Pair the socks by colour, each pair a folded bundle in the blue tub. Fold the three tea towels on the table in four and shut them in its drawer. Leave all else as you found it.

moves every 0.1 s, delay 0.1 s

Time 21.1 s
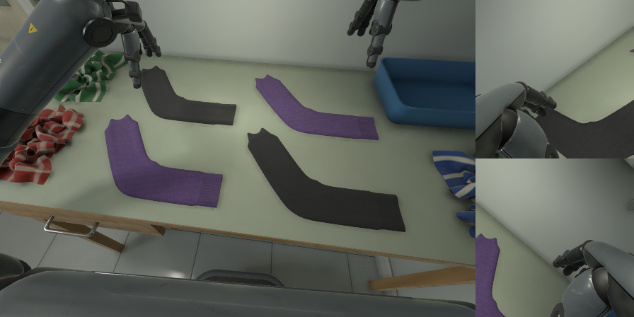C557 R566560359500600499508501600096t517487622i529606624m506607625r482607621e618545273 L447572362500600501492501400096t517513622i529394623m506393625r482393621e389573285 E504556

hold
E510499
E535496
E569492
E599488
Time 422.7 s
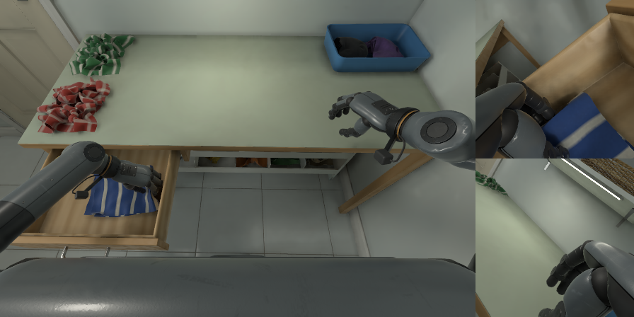C561 R566609336487594532464466587029t517524623i526570625m506570625r485569621e624525239 L426666316500600500400500497027t517475624i525431625m506432625r486434621e383588239 E500560

L500500500
Li500501500
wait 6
L500498500
L501494500
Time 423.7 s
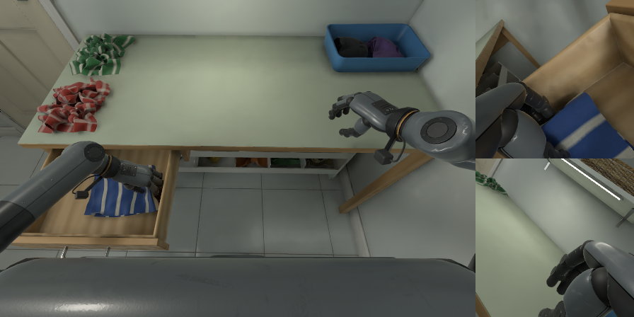C561 R566609336487594532464466587029t517524623i526570625m506570625r485569621e624525239 L426666316500600500400500497028t517476624i525432625m506431625r485431621e382588239 E500560

L502488500
L502482500
L502478499
L500475500500499499500
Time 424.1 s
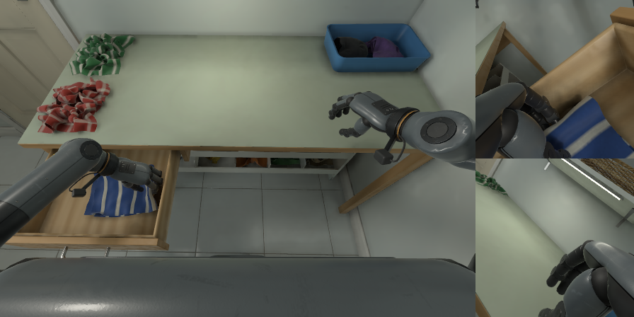C561 R566609336487594532464466587029t517524623i526570625m506570625r485569621e624525239 L427659316500600500400500497028t517476624i525432625m506431625r485431621e381585238 E500560

L499473500500497498500
L497471501500496498500
L496468502500495497500
L496467502500494497500
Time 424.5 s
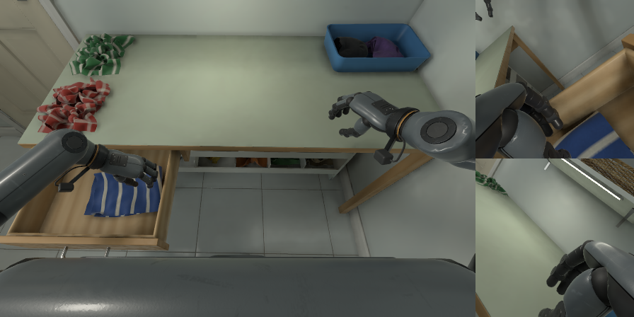C561 R566609336487594532464466587029t517524623i526570625m506570625r485569621e624525239 L426648316502600501400502493028t517476624i525432625m506431625r485431621e378579235 E500560

L495468502500493497500
L494470503501490496500
L492471505501488495500e497488486
L491472507502487495500e499492486
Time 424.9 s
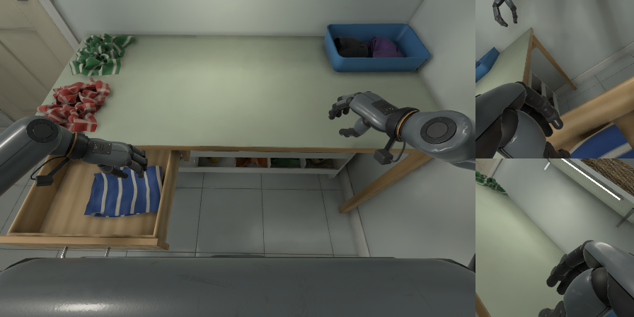C561 R566609336487594532464466587029t517524623i526570625m506570625r485569621e624525239 L423632318509600503403509478028t517476624i525432625m506431625r485431621e376574229 E500560

L489472508502486495500e501496486
L488473509502486494500
L487473511502487495500
L486474513502486495500
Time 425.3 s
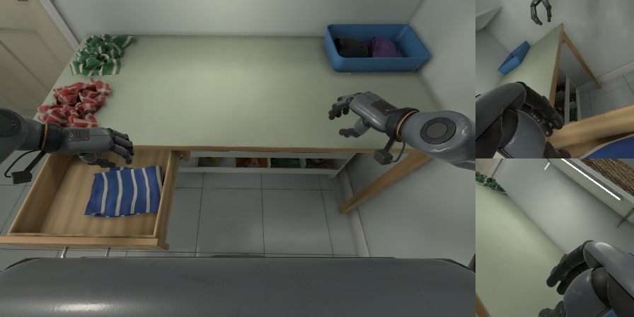C561 R566609336487594532464466587029t517524623i526570625m506570625r485569621e624525239 L419622322515599508410517461028t517476624i525432625m506431625r485431621e377573224 E500560

L485474514502486495500
L484476513502487495500
L488483511501490496500
L493490507501494498500
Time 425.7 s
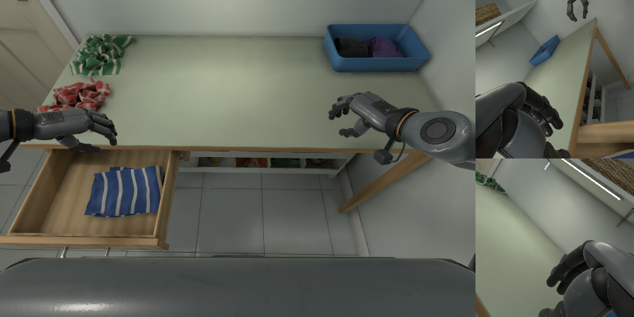C561 R566609336487594532464466587029t517524623i526570625m506570625r485569621e624525239 L413611328520597515421524444028t517476624i525432625m506431625r485431621e377574222 E500560

L497495504
L499498501
L500500500500500500500
hold
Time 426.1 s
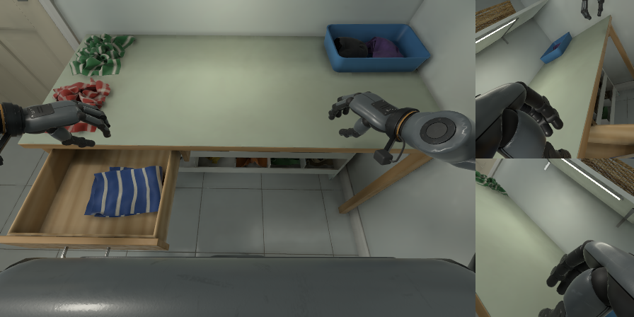C561 R566609336487594532464466587029t517524623i526570625m506570625r485569621e624525239 L412609329520597516423526442028t517476624i525432625m506431625r485431621e377574222 E500560

hold
hold
B503500500
B513500500
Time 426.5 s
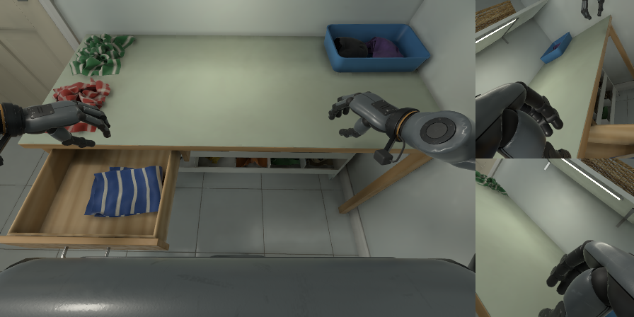C560 R566609336487594532464465587029t517524623i526570625m506570625r485569621e624525240 L412609329520597516423526442028t517476624i525432625m506431625r485431621e377574222 E500560

B527500500
B541500500
B551500499
B557500499
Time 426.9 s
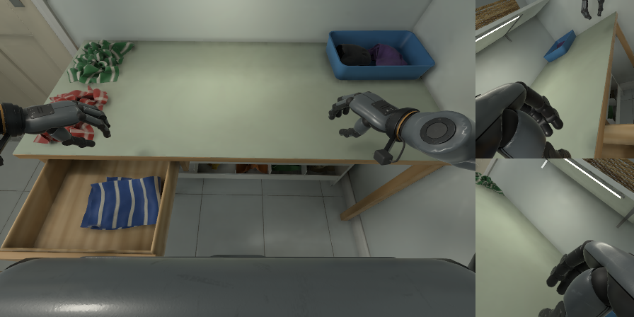C560 R566609336487594532464465587029t517524623i526570625m506570625r485569621e624525240 L412609329520597516423526442028t517476624i525432625m506431625r485431621e377574222 E500560

B560500499
B559500500
B554500500
B546500500
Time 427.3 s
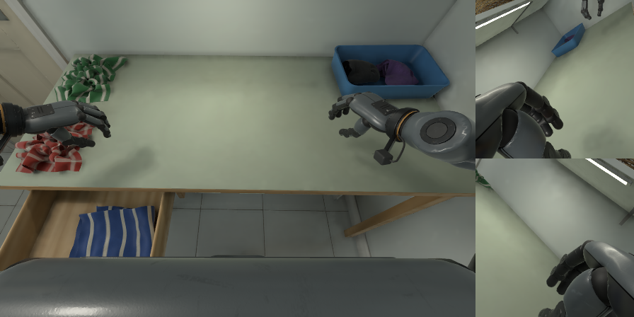C561 R566609336487594532464466587029t517524623i526570625m506570625r485569621e624525239 L412609329520597516423526442028t517476624i525432625m506431625r485431621e377574221 E500560

B534500500
B520500500
B507500502
B500500508
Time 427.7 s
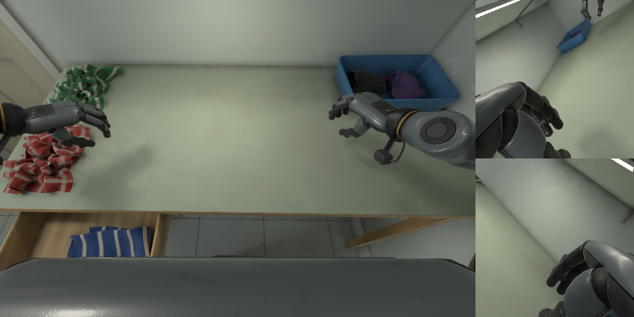C561 R566609336487594531464466587029t517524623i526570625m506570625r485569621e624525238 L412609329520597515423525442028t517476624i525432625m506431625r485431621e377574221 E500560

B498500519
B499500530
R499501502 L498501501 B500500541
B500500549
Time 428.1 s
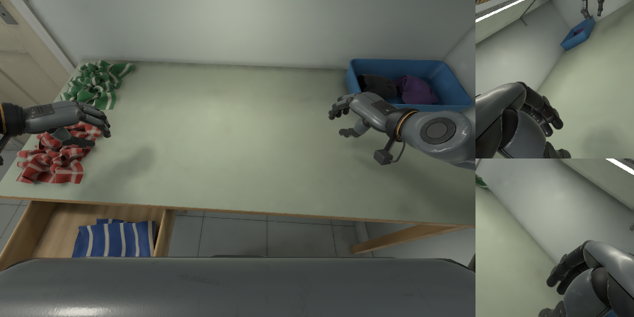C561 R565609336487594532464465587029t517524623i526570625m506570625r485569621e624525239 L411609329520597516423526442028t517476624i525432625m506431625r485431621e377574221 E500560

R499500500 L499500499 B500500556
R499499499 B500500562
B500500569
L500500500 B500500574
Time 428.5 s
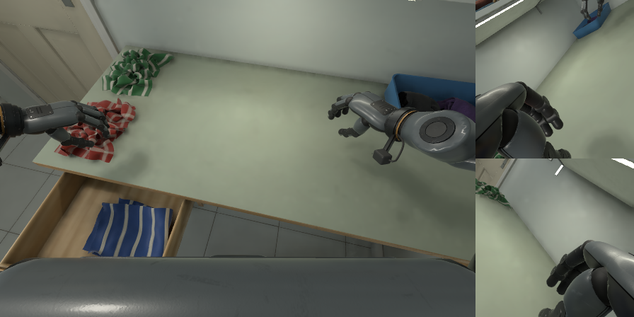C561 R565609336487594532464465587029t517524623i526570625m506570625r485569621e624525236 L411609329520597516423526442028t517476624i525432625m506431625r485431621e377574225 E500560

B500500578
B500500580
B500500581
B500500580
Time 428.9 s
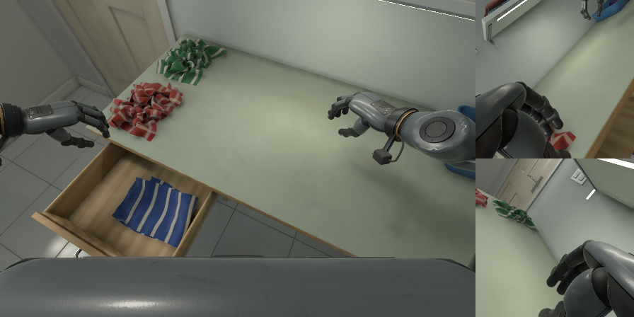C561 R565609336487594532464466587029t517524623i526570625m506570625r485569621e624525240 L411609329520597516423526442028t517476624i525432625m506431625r485431621e378574221 E500560

R500500500 B500500578
B500500574
B500500569
B500500563
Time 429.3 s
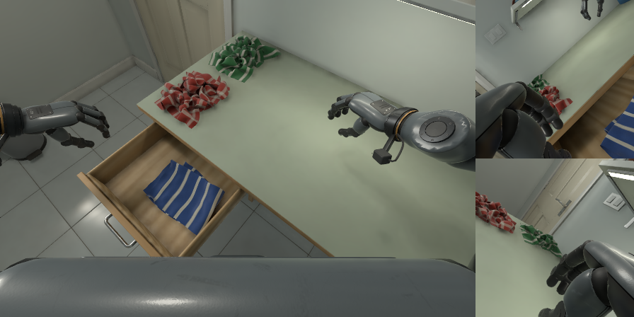C561 R565609336487594532464466587029t517524623i526570625m506570625r485569621e624525240 L411609329520597516423526442028t517476624i525432625m506431625r485431621e378574221 E500560

B500500557
B500500548
B500500539
R501500500 B500500529
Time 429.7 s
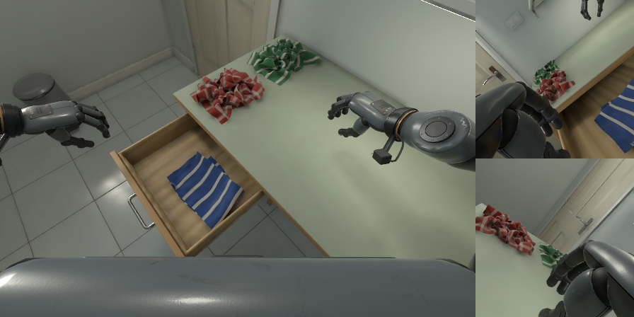C561 R565609336487594532464466587029t517524623i526570625m506570625r485569621e624525240 L411609329520597516423526442028t517476624i525432625m506431625r485431621e378574221 E500560

R501500499 B500500519
R501500499 L501500501 B500500508
hold
R501500500
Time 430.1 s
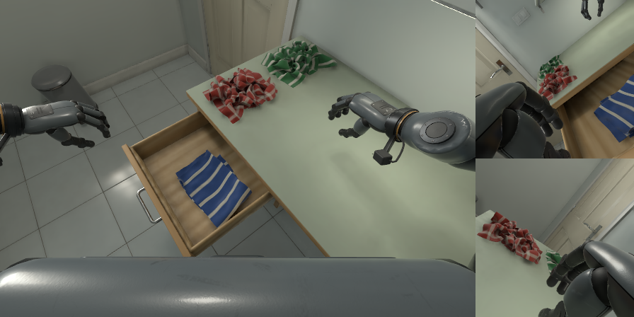C561 R566609336487594532464466587029t517524623i526570625m506570625r485569621e624525240 L412609329520597516423526442028t517476624i525432625m506431625r485431621e377574221 E500560

hold
hold
hold
hold
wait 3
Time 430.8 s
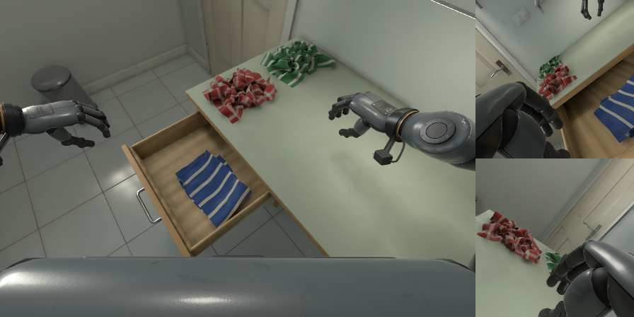C561 R566609336487594532464466587029t517524623i526570625m506570625r485569621e624525239 L412609329520597516423526442028t517476624i525432625m506431625r485431621e377574221 E500560

Re501503499
hold
hold
Re501503498
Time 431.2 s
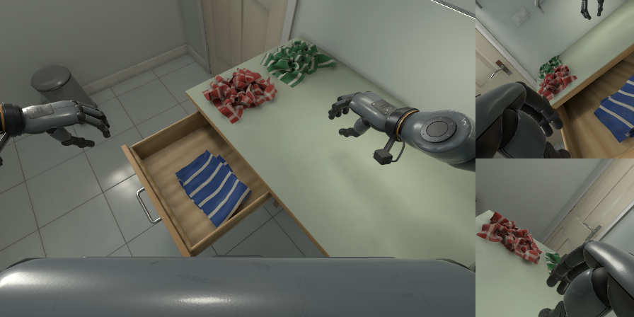C561 R566609336487594532464466587029t517524623i526570625m506570625r485569621e624526239 L412609329520597516423526442028t517476624i525432625m506431625r485431621e377574221 E500560

hold
hold
hold
hold
R499500503t500497500i500503500m500503500r500504500 L508500501500499500500t500503500i500497500m500497500r500497500
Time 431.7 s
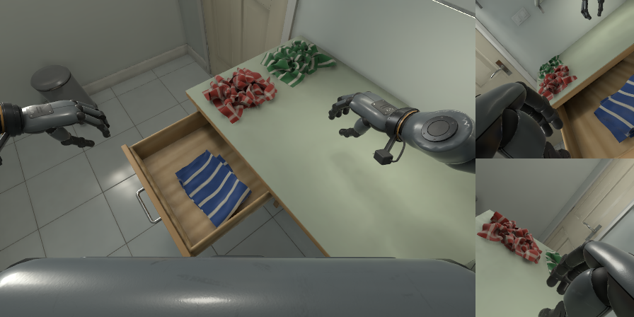C561 R566609336487594532464466587029t517524623i526570625m506570625r485569621e624526239 L412609329520597516423526442028t517476624i525432625m506431625r485431621e377574221 E500560

R497501508500499500500t500496500i500504500m500504500 L517500502500496500500t500504500i500496500m500496500r500496500
R494502515501497501500r500504500 L532501503499493501500
R492503521502496501500 L545501505498491501500i500498500
R491504524502495501500 L550501506499489501500
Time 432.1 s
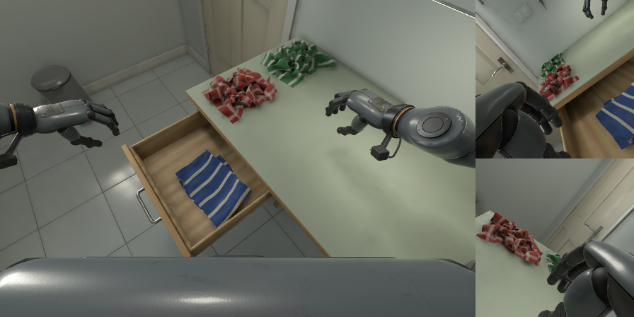C560 R564609341485593533462464585036t517520623i526573625m506573625r485574621e624527247 L422609330518597516427524436035t517479624i526428625m506427625r485427621e376571223 E500560

R491504522501495501500 L548502506500489501500
R493503516501497500500 L536501505500492501500
R496501510501498500500e500507510 L522500503500495500500
R496501507e502510505 L516500503500497500500e501503508
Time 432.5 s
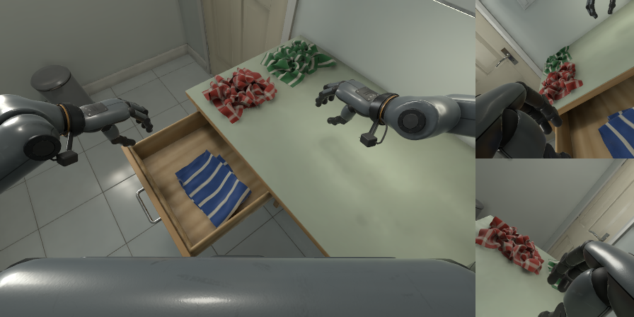C561 R560611349483593533458462582037t517520623i526574625m506574625r485574621e624529255 L439610332515598517436522426035t517479624i526428625m506427625r485427621e375570228 E500560

R495502507500498500500 L515501503500497500500e501504509
R495503508500497500500e503514505 L515501503500497500500e503507508
R498502509e506525497 L515501503500496500500e504511508
R497503512501498501500e508543494 L524502506500494500500e508522516
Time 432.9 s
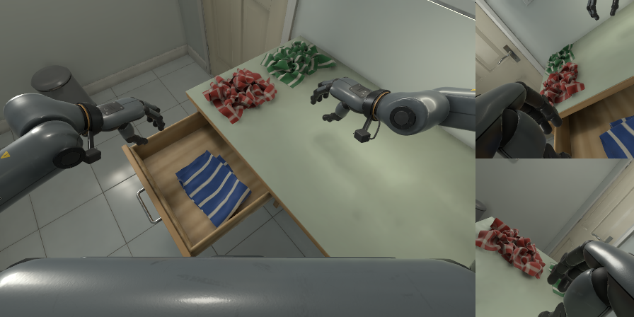C561 R558612353482593533455462581037t517520623i526574625m506574625r485574621e625535256 L446610333514598517440522423035t517479624i526428625m506427625r485427621e375573233 E500560

R494502519502496501500e504547500 L535502510500491501500e515534529
R493506524502496502500 L540504514498489501500e521539538
R492507526503495502500 L540504517497489501500e526538543
R490507525503495501500 L538505518497488502500
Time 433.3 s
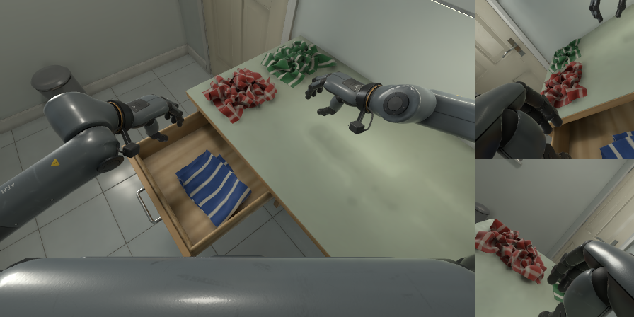C561 R555614361479592534452460578037t517520623i526574625m506574625r485574621e625556259 L460612338511598517451520415035t517479624i526428625m506427625r485427621e384589248 E500560

R490508523502494501500 L536506517496487502500
R489507523502494501500 L536507516495487502500
R490510523502494501500 L536509517495487502500
R490510524502494501500 L534510518495487501500
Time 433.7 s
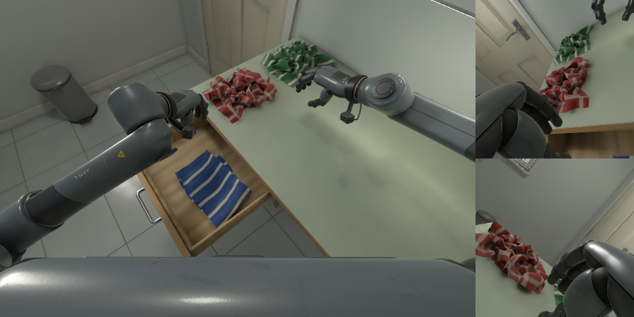C561 R551618372474590534446457572037t517520623i526574625m506574625r485574621e619571265 L476615346505599511469512406035t517479624i526428625m506427625r485427621e400600267 E500560

R490511524502494501500 L532511518495488501500
R489511524502494501500 L531512519495488502500
R489512522502495501500 L530513520495487502500
R492509518502496501500 L523510516496490501500
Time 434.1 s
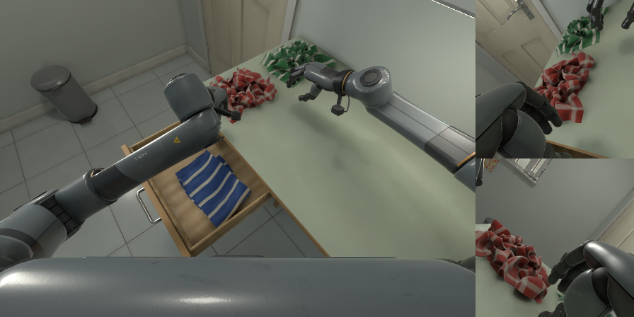C561 R547623382469589533440455566037t517520623i526574625m506574625r485574621e609583273 L490620354501600503487504401035t517479624i526428625m506427625r485427621e418603281 E500560

R495506512501497501500 L514506510498494501500
R497502505 L506503504499497501500
L502500500500499500500
hold
